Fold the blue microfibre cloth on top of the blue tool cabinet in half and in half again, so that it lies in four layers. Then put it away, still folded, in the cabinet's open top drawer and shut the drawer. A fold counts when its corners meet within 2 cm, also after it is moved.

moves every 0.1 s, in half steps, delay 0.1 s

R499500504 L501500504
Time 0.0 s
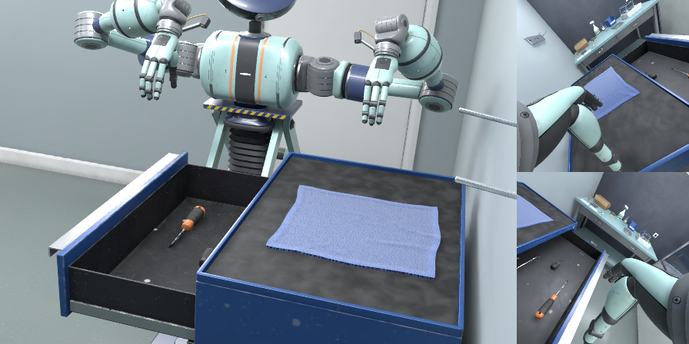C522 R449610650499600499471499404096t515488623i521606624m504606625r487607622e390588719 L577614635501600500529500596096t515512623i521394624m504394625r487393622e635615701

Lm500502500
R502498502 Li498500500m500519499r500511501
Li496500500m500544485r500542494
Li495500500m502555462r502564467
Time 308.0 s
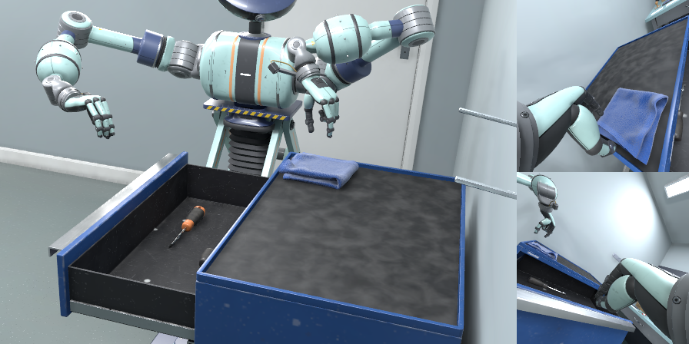C522 R414639646552571453552430452000t515541624i522551626m504550625r488551622e368596757 L549633651507600494444509582036t515488624i515418625m506457574r490459566e609568691

L507502493510516510500e530550489
L505502497505508507500e510524492
hold
hold
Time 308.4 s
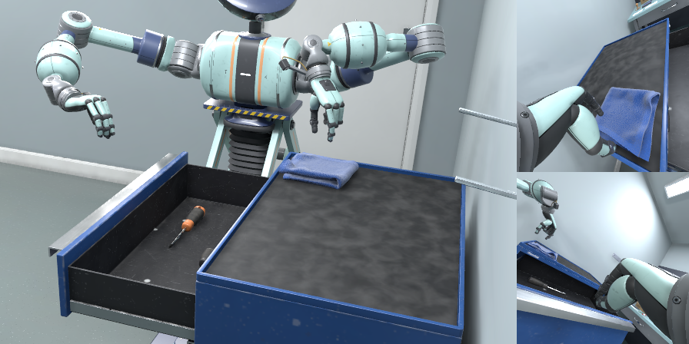C522 R414639646552571453553430452000t515541624i522551626m504550625r488551622e368596757 L550634649499600500453500588036t515488624i515418625m506457574r490459566e619579692

L499498504500500500500
L497500506t500497500i500502500
L484520511500498498500t500493500i500505500
L469540517500494498500t500490500i500509500
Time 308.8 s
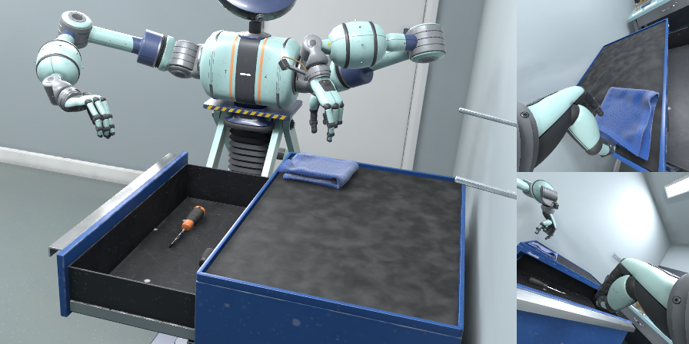C522 R414639646552571453553429452000t515541624i522551626m504550625r488551622e368596757 L549634650499600500453500588034t515487624i515419625m506457574r490459566e619579692

L464552518498494498500t500489500i500510500
L469552515498494500500t500490500i500511500
L482550511t500490500i500511500
L495542507t500501500i500502500e470506472
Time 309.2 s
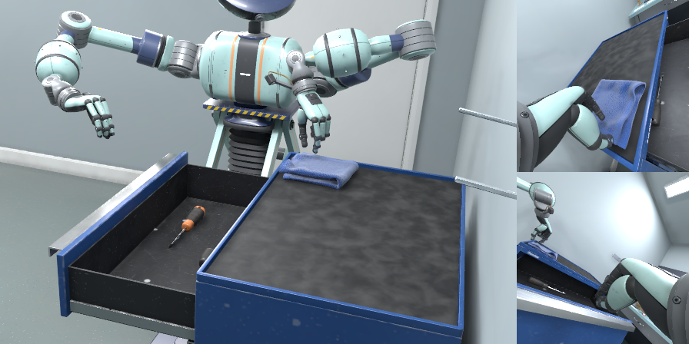C522 R414639646552571453552429452000t515541624i522551626m504550625r488551622e368596757 L542645652501600499449501586016t515475624i515431626m506457574r490459566e610576685

L501526506t500495499i500507499m500500499r500500499
Lt500499500i500503500m500499500r500501500
Lt500497500i500505500
Lt500497500r500500501
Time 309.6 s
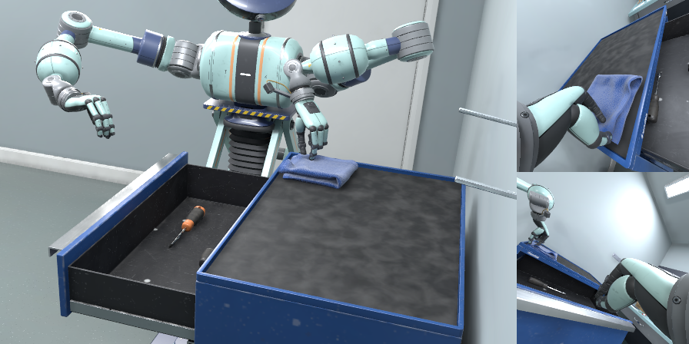C522 R414639646552571453552429452000t515541624i522551626m504550625r488551622e368596757 L542650653501600499449501586009t515471624i515436626m506456574r490460566e608577683

Lt500496499i500505499
L502500500t500491498i501510497m500500498r500499498
L502500498t501487496i502514495m500500497r500500497
L505500497t501489497i502511496
L505500497m500500497r500500497
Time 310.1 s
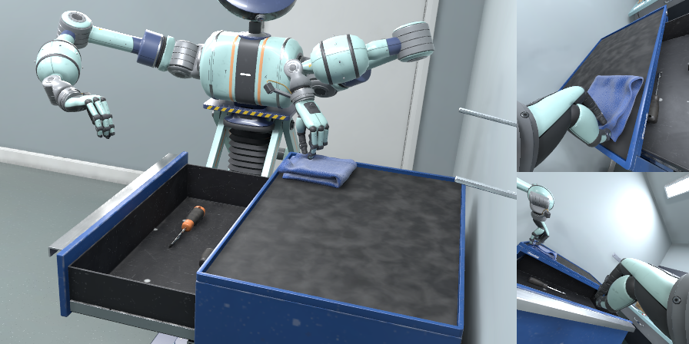C522 R414639646552571453552429452000t515541624i522551626m504550625r488551622e368596757 L542650652501600499449501586000t515464623i516444624m506456572r490459564e608577683

L502500498m500500497r500500497
Lm500500497
L500500502i501507498m500500497r500500497
Lm500500497
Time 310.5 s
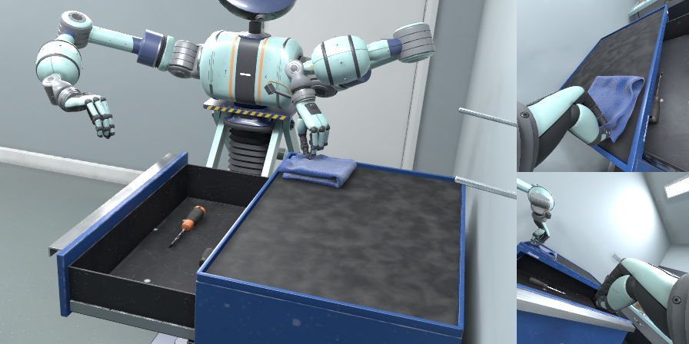C522 R414639646552571453552429452000t515541624i522551626m504550625r488551622e368596757 L543650652501600499449501586000t516463623i517445623m506456568r490460560e609578683

L502500502m500500497r500499497
Lt500492498i501507498m500500497
Lm500500497r500499498
L500492502i501507498m500499498r500499498
L500478502t501491497i502508497
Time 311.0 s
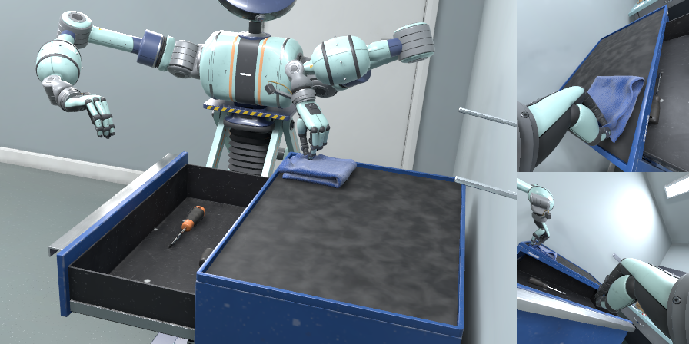C522 R414639646552571453552429452000t515541624i522551626m504550625r488551622e368596757 L543650651501600499449501586000t516463623i516446624m506456564r490458557e609578683

L497468504r500499499
L497464504
L497472504
L499484504
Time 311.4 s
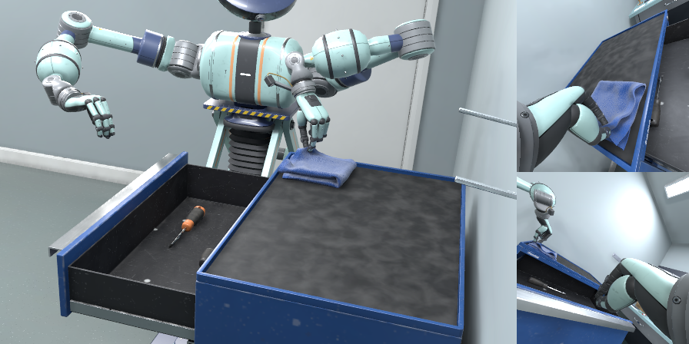C522 R414639646552571453552429452000t515541624i522551626m504550625r488551622e368596757 L542644651501600499449501586000t516463623i518446624m506455563r490457556e609576684

hold
hold
hold
hold
L493502505
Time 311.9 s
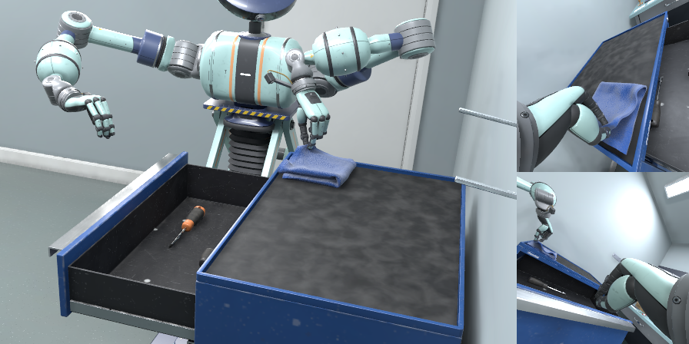C522 R414639646552571453552429452000t515541624i522551626m504550625r488551622e368596757 L542643651501600499449501586000t516463623i518446624m506455563r490457556e609575685

L486506508
L486512508
L489516506
L495512505t500496499i500503499m500500502r500500502
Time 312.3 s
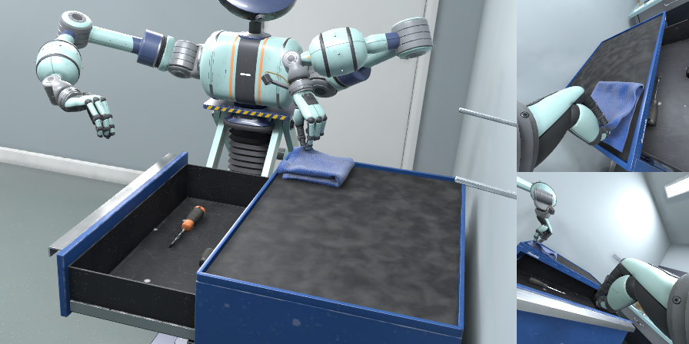C522 R414639646552571453552429452000t515541624i522551626m504550625r488551622e368596757 L540645652501600499449501586000t516463623i518446624m506455563r490457556e606575682

Lt499506501i498493501m500500504r500502506
Lt499512501i498486501m500501506r500501507
Lt499513501i498485501m500502508
L499498504i499491501m500501506r500501505
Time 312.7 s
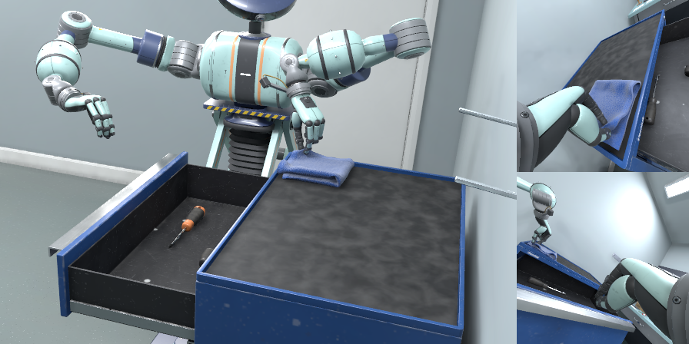C522 R414639646552571453552429452000t515541624i522551626m504550625r488551622e368596757 L539646652501600499449501586005t515467624i516440625m506455567r490459561e606575682

Lt500503500m500501504
Lm500500502
hold
hold
L500494502
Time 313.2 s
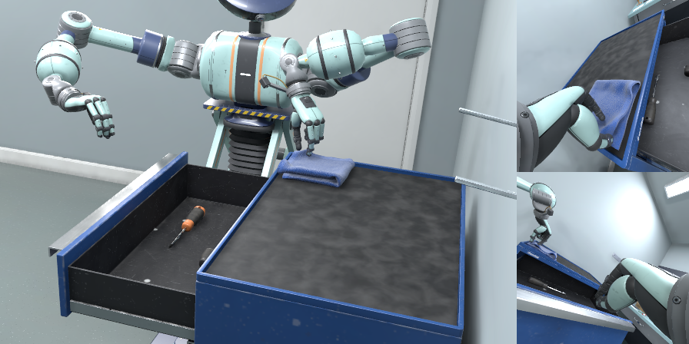C522 R414639646552571453552429452000t515541624i522551626m504550625r488551622e368596757 L539646652501600499449501586017t515476624i515430626m506457574r490460566e605575682

L500480502
L502462502e491486506
L503450505
L508446503t500502500i500499499
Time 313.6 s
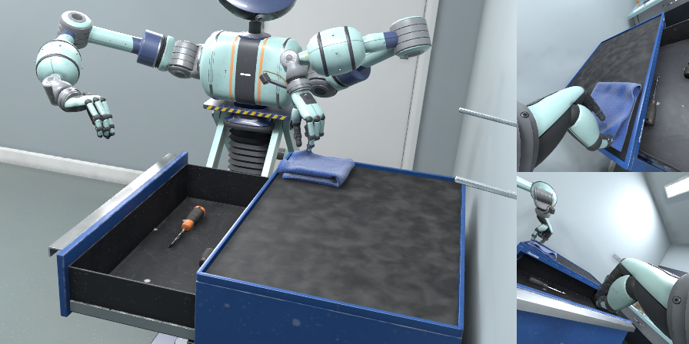C522 R414639646552571453552429452000t515541624i522551626m504550625r488551622e368596757 L539641652501600499449501586017t515476624i515430626m506457574r490460566e606572685

L520458500500502500500t500505500i500496499
L533474496502506500500t500508500i500492500
L539490497502506500500t500510500i500489500
L535496498500506500500t500509500i500491500
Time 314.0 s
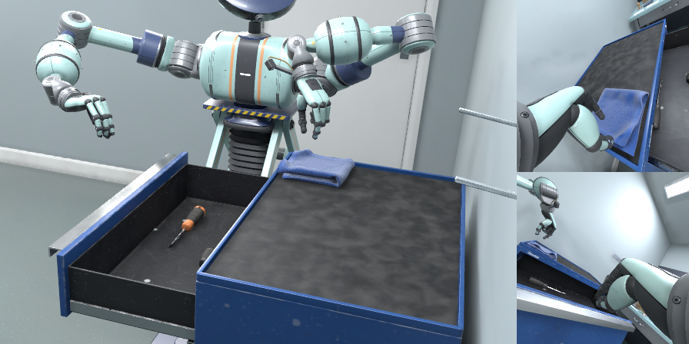C522 R414639646552571453552429452000t515541624i522551626m504550625r488551622e368596757 L543634652500600499451501587023t515480624i515426625m506457574r490460566e612574689

L520498500500504500500
hold
hold
hold
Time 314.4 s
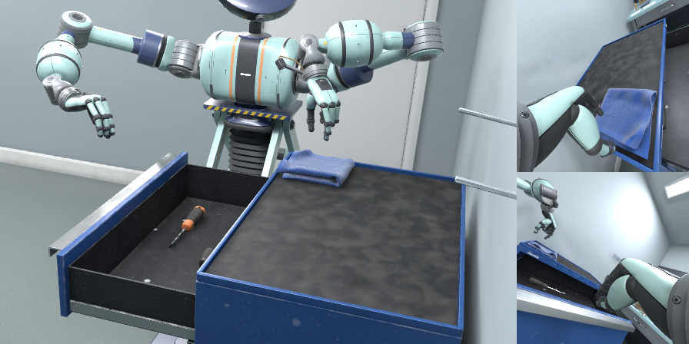C522 R414639646552571453552429452000t515541624i522551626m504550625r488551622e368596757 L547634651500600500453500588036t515488624i515418625m506457574r490460566e617578691

L495506505500496500500t500497500i500502500
L489512506500492500500t500493500i500505500
L484514507498490500500t500490500i500509500
L484512507498490500500t500489500i500510500
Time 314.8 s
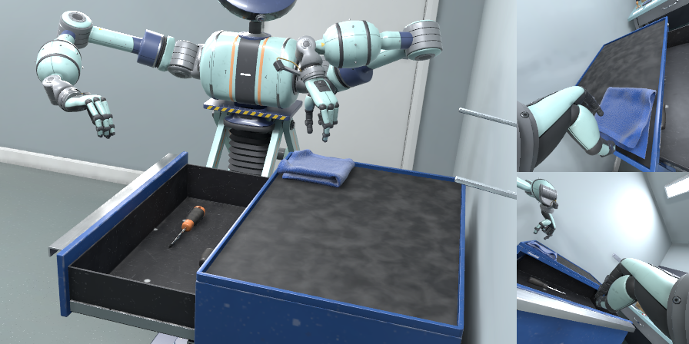C522 R414639646552571453553430452000t515541624i522551626m504550625r488551622e368596757 L546635651501600500451500587033t515486624i515420625m506457574r490460566e615577690

L484514507500490500500t500490500i500511500
L484514507500490500500t500491500i500511500
L484514507500490500500t501500500i500502500e458484474
L484514507500490500500t501495499i501506499m500500499r500500499
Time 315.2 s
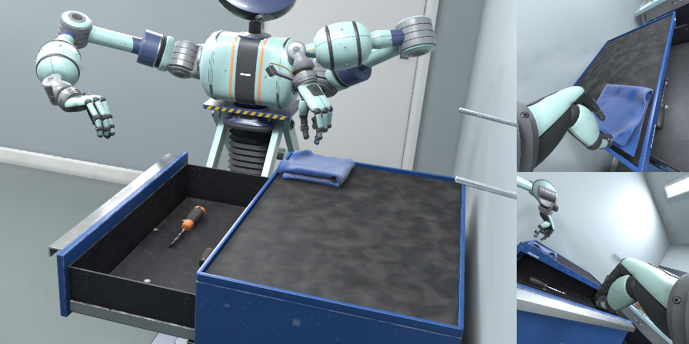C522 R414639646552571453553430452000t515541624i522551626m504550625r488551622e368596757 L543639652501600499444501583013t515473624i515434625m506457574r490460566e607573685

L486514508498490500500t500499500i500501500m500500501r500500501
L491516506498492500500t499497500i499503500
L493516505t499500501i499499501m500500501r500500501
L495516503t500496499i500504499m500500499r500500499
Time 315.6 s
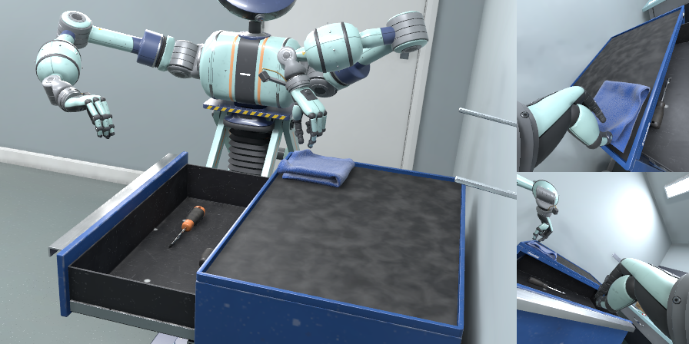C522 R414639646552571453552429452000t515541624i522551626m504550625r488551622e368596757 L540642653502600499439502579010t515471624i516435625m506457574r490460566e603571683

L497518504t500499500i500501500m500499500r500500499
L499518504t500498500i500503500
L501516504t501495499i501506499m500500499r500500499
L501514504t500501500i500501500m500501500r500500501
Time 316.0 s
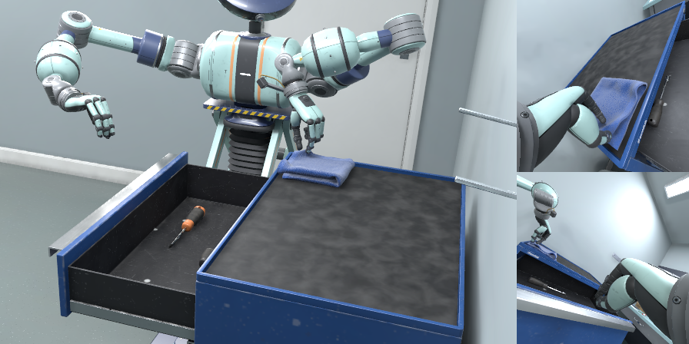C522 R414639646552571453552429452000t515541624i522551626m504550625r488551622e368596757 L539646653502600499438502579007t515469624i515438625m506456574r490460566e601573681

L501510504t500501500i500498500r500500501
Lm500500501
hold
hold
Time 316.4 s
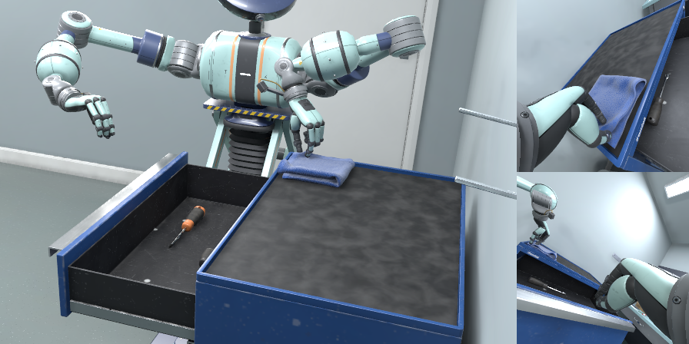C522 R414639646552571453552429452000t515541624i522551626m504550625r488551622e368596757 L539648653501600499438502579006t515468624i516438625m506456575r490460566e601573680

Lt500498500i500502500
Lt500499500i500501500
Lt500494499i500505499m500500498r500500498
Lt500490497i501509497m500500497r500500497
Lm500500497
Lm500500497r500500497
Lm500500497r500500497
Lm500500497
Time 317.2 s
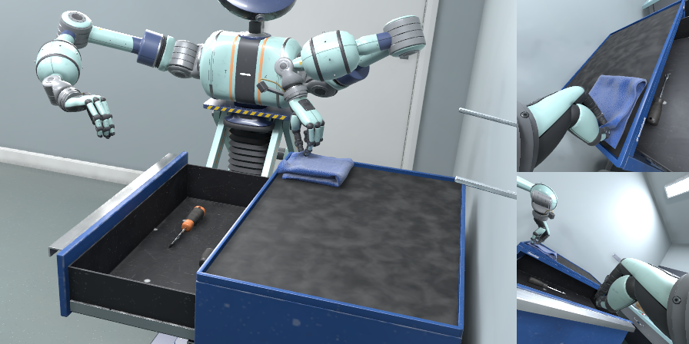C522 R414639646552571453552429452000t515541624i522551626m504550625r488551622e368596757 L539648653501600499438502579000t516462622i516444624m507456571r490460563e601573680

Lm500500497r500500497
Lm500500497
Lm500500497r500499497
Lm500500497
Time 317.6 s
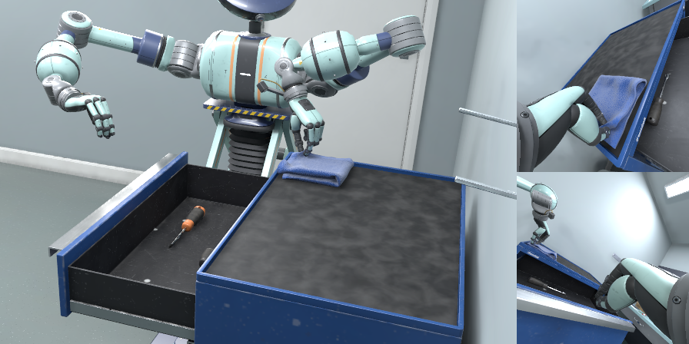C522 R414639646552571453552429452000t515541624i522551626m504550625r488551622e368596757 L539648653501600499438502579000t516462622i516444624m507456567r490460559e601573680

Lm500500497r500499498
Lr500499498
Lm500499498
L500492502r500499499
L500478502r500499499
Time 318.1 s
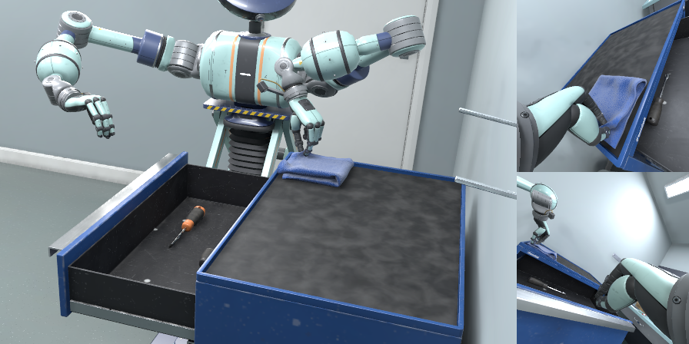C522 R414639646552571453552429452000t515541624i522551626m504550625r488551622e368596757 L539648653501600499438502579000t516462622i516444624m507456564r490458556e601573680

L499468504500500502500
L499464504
L500472502
L500486502
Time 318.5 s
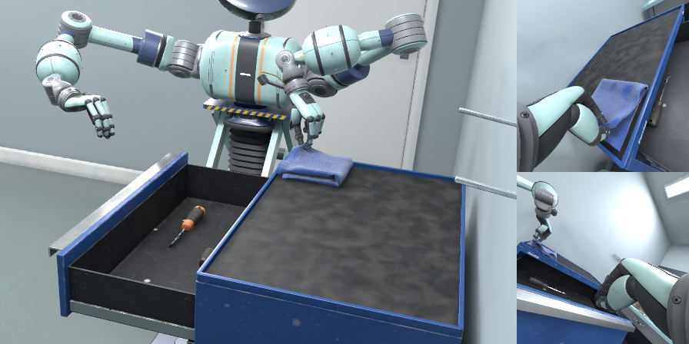C522 R414639646552571453552429452000t515541624i522551626m504550625r488551622e368596757 L539643653501600499439501579000t516462622i516444624m507455563r490457555e603572682

hold
hold
hold
Lt500496499r500500501
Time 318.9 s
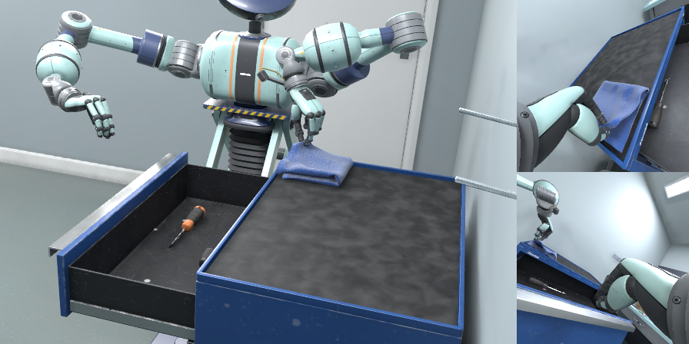C522 R414639646552571453552429452000t515541624i522551626m504550625r488551622e368596757 L539641653501600499438501579000t516462622i516444624m507455563r490457555e603571683

Lt500502500i500498500m500500502r500501503
Lt500512502i499489502m500501504r500502507
Lt500518502i499483502m499501509r500501507
Li499485501m499501505r500501506
L501498504r500501505
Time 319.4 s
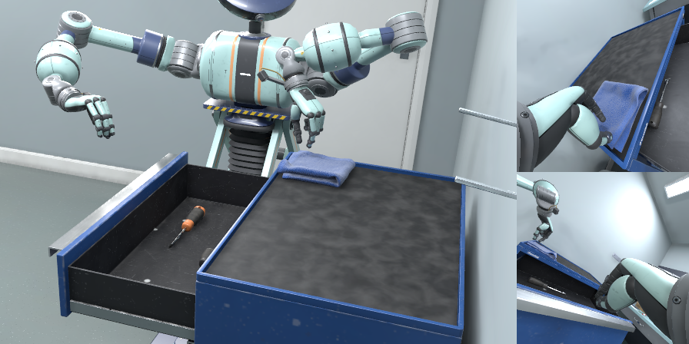C522 R414639646552571453552429452000t515541624i522551626m504550625r488551622e368596757 L539641653501600499438501579016t515475624i515431625m506456569r490459562e603571683

Lm500500502r500501503
hold
Lm500500504
hold
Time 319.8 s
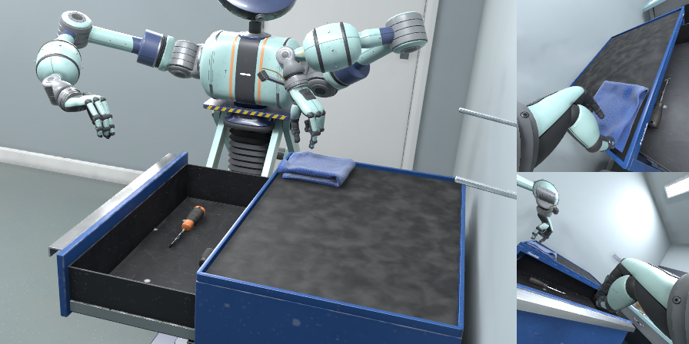C522 R414639646552571453552429452000t515541624i522551626m504550625r488551622e368596757 L539641653501600499439501579024t515480624i515425625m506456572r490460566e603571683

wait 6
L502496502t500503500i500498500
L504486503t500506500i500495500e494498499
L510476502502502500500t500508500i500493500e503498505
L516476499502510500500
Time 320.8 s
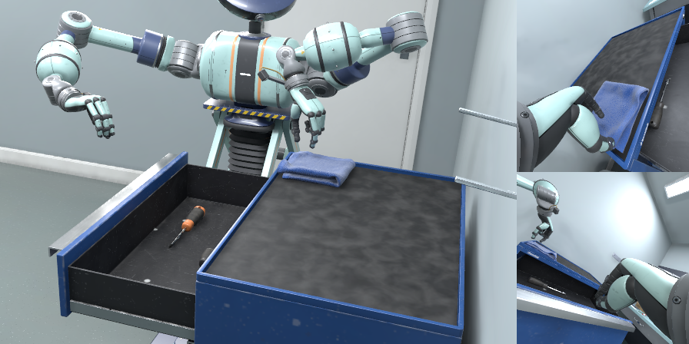C522 R414639646552571453552429452000t515541624i522551626m504550625r488551622e368596757 L539640653501600499439501579028t515483625i515423625m506456574r490460566e603571683

L521480496502518500500
L525484496502522500500
L523486498502522500500
L514490499
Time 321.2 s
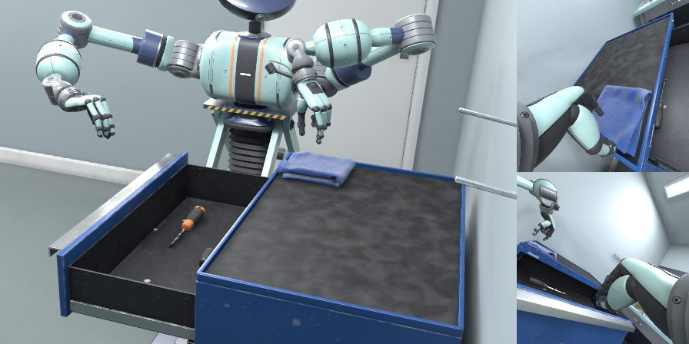C522 R414639646552571453552429452000t515541624i522551626m504550625r488551622e368596757 L543636652500600500448500585036t515489625i515418625m506456574r490460566e611574688

L504496501500504500500
L500498502
hold
L500504502
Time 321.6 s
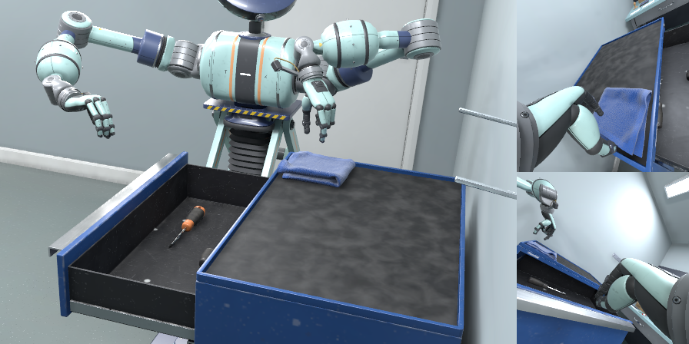C522 R414639646552571453552429452000t515541624i522551626m504550625r488551622e368596757 L545635651500600501453500588036t515489625i515418625m506456574r490460566e615576689

L494520491498500502500
L485538479
L485546479
L490548486e471508468
